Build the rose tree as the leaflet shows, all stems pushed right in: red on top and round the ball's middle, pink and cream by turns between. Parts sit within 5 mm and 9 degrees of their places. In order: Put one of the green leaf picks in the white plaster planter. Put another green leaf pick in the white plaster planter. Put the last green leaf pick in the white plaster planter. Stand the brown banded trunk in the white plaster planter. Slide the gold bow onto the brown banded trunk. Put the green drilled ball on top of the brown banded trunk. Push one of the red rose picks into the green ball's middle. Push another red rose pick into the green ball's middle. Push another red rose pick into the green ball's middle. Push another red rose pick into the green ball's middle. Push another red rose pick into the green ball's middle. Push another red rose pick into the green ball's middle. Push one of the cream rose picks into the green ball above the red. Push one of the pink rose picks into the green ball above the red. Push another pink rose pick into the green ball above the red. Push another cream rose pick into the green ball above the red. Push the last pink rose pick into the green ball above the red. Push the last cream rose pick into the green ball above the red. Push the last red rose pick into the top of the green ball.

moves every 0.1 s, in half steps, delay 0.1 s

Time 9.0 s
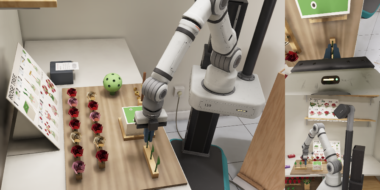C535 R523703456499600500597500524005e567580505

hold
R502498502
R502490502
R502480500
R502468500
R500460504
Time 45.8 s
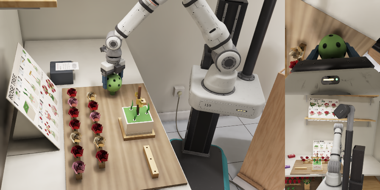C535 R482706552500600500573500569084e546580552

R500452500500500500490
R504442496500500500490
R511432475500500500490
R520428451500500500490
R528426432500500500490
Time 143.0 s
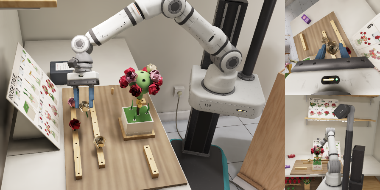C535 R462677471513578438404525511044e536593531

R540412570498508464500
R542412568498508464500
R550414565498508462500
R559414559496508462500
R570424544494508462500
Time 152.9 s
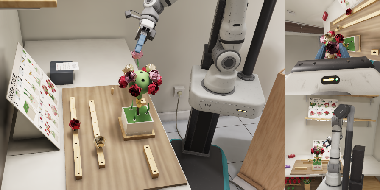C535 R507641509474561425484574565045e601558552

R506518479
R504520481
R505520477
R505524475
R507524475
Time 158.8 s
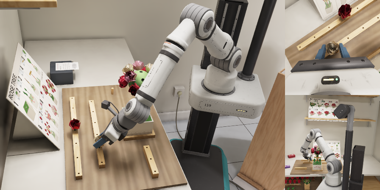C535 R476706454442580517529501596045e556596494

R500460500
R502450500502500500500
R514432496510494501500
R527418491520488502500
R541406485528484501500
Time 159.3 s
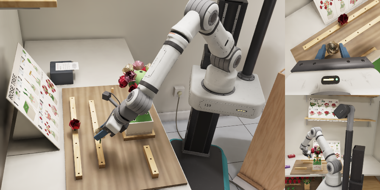C535 R478691453441579519525495597045e561589497

R548404484534482498500
R555402486536482496500
R559400489536480496500
R564400495536480496500
R566400500536482496500
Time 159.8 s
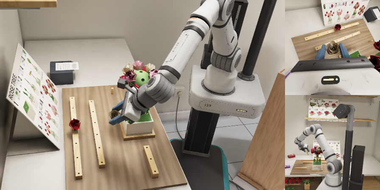C535 R492667450439572531508466594045e574580499

R567400506536482496500
R568404514536482496500
R568412530536482496500
R564424547536482496500
R552446564536484498500
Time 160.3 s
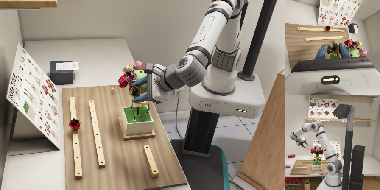C535 R507646454435564541493442581045e584573505

R541472574532484500500
R526492563524488501500
R515502545514492502500
R507504521
R501504506502500500500
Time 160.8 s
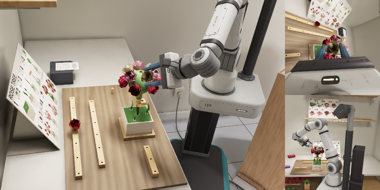C535 R515641469430555546485426566045e592566515

hold
hold
hold
hold
R499504508500500500509
R496508517
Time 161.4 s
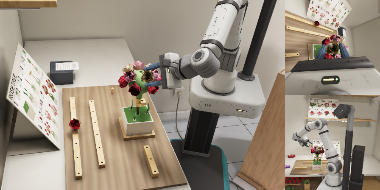C535 R515641469430555547485426565045e592566515

R494512521
R494512521
R496514519
R496514517
R496520519
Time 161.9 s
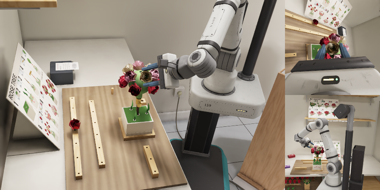C535 R514644474430555547486426565045e591565517

R495522523
R497520523
R496516519
hold
R498504504
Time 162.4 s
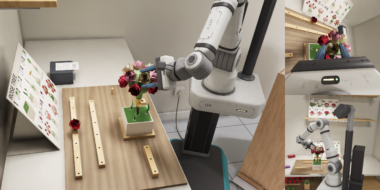C535 R513649479430555547485426565046e591565518

hold
hold
hold
R500500500500500498517
hold
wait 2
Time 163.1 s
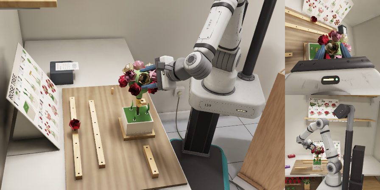C535 R513649479431555547485426565054e591565519

hold
hold
R506496497
R513490490
R518478478500498498500
R518464464497494494500
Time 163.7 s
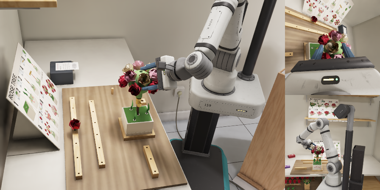C535 R514648478431555546485426565063e591565519

R491458457493488489500
R447460458488482483500
R408472471483478478500
R393486482481476476500
R391500497479474478500
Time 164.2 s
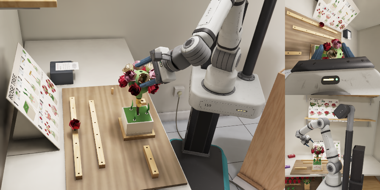C535 R507640469433566534469433568063e590564521

R392516507478474480500
R395532514478476480500
R402546520478476480500
R410558523478478480500
R416570524480478480500
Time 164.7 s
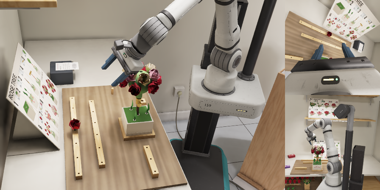C535 R481645470443582508444454569063e579566524

R424580523480478482500
R432588520480480484500
R442594519482482484500
R450598518482482486500
R457602515484482486500
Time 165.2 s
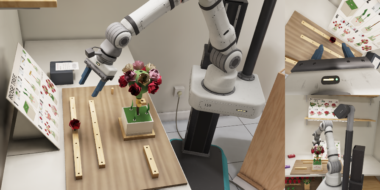C535 R461667475459590483425478563063e557576525

R463604514484484486500
R467604508484484488500
R472604505487486489500
R478596499491490493500
R483586492493494495500
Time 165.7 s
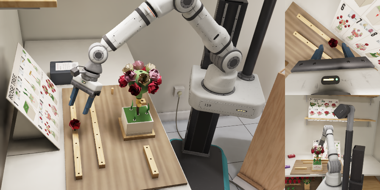C535 R453691477472590467416493555063e542588525

R488568487
R491548489
R495528493
hold
hold
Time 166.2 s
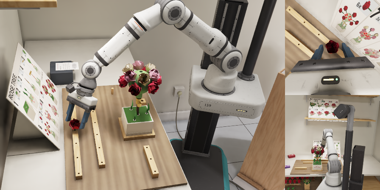C535 R450707475475590464415497552063e534598523

hold
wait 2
R500500500500500500460
R500500500500500500460
R500500500500500500460
R500500500500500500460
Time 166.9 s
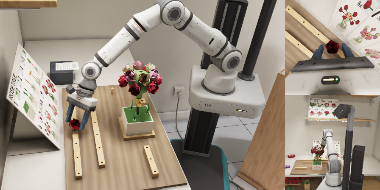C535 R450707475475590464415497553061e534598523

R502500500500500500460
R500500500500500500460
R500500500500498500490
R500500500500498500490
R500494500500500500490
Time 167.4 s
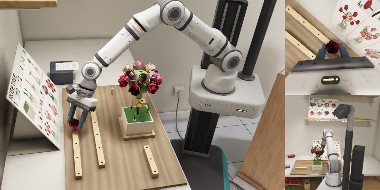C535 R450707475475590464415497552043e534598523

R500482500
R500468500
R500456500
R508442503500502500500
R523428507502504500500
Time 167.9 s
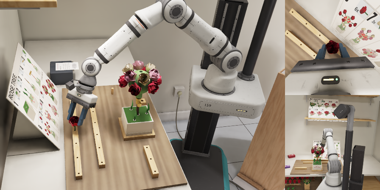C535 R450700475474590464415497552043e537594524

R540416513502506500500
R550408516
R554404516500504500500
R554402516500506500500
R554402514502506498500
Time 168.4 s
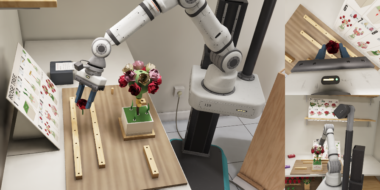C535 R461678478472590466417496556043e553578529

R556402514502506498500
R558402511500504498500
R558402511500506498500
R558404511500506498500
R560406511500508498500
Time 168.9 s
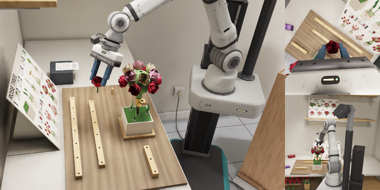C535 R473656481471590467420496560043e569568535

R564408511500508498500
R570412512500508498500
R578422511500510498500
R586436514498512498500
R593462517498514496500
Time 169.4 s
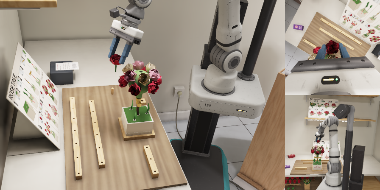C535 R490634485470590469425497566043e589560542

R591494520498514496500
R575514517500510496500
R552518512500506498500
R527514507500504498500
R510508503
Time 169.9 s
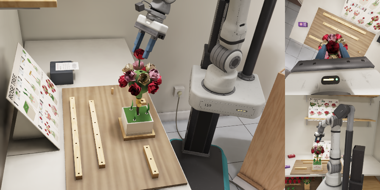C535 R511632489468590471432500573043e608557551

R502502500
hold
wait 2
R500508504500500500506
R499518506500500498500
R499524506
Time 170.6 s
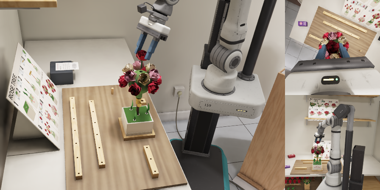C535 R511633489469590471432500573043e608557551

R498524502
R500522500
R502522498500500500506
R502526496
R503532494500500502500
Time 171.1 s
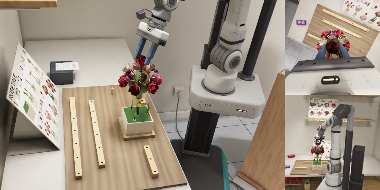C535 R511639490470591471432501573044e606557550

R504530496
R502524498
R500512500
R500506500
hold
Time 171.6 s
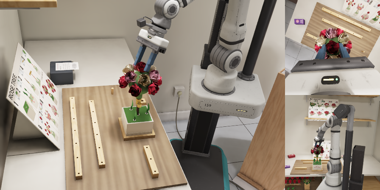C535 R512644489468590471432500573044e605557549

hold
hold
R500504500502500498510
hold
hold
hold
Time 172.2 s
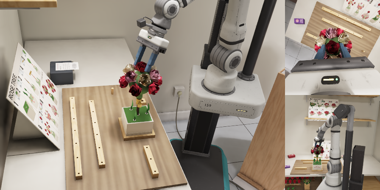C535 R512645489469591471432500573053e604557549

R502494502
R504486504
R509470509500500500540
R516452514500500500540
R520434520500500500540
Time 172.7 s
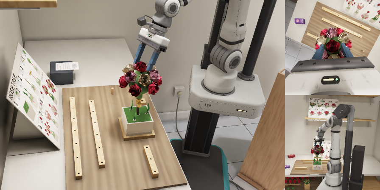C535 R513642490469591471432500573063e606557550

R523418522500500500539
R523414522
R520422518
R516440514500500500500
R509460509
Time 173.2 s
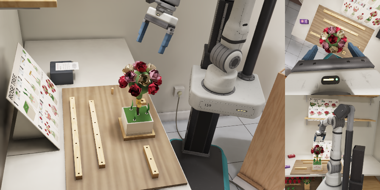C535 R518623495469591471432500573108e616558556

R505476505
hold
hold
hold
hold
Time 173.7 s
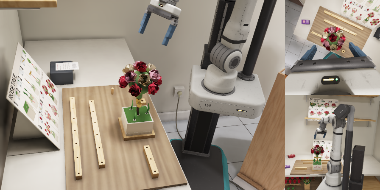C535 R519618496469591471432500573110e619558557

hold
hold
hold
hold
hold
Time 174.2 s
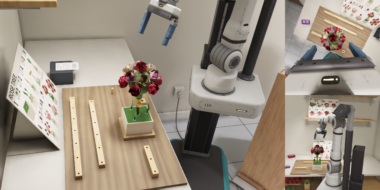C535 R519618496469591471432500573110e619558557

hold
hold
hold
hold
hold
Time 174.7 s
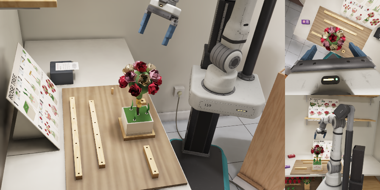C535 R519618496469591471432500573110e619558557

done
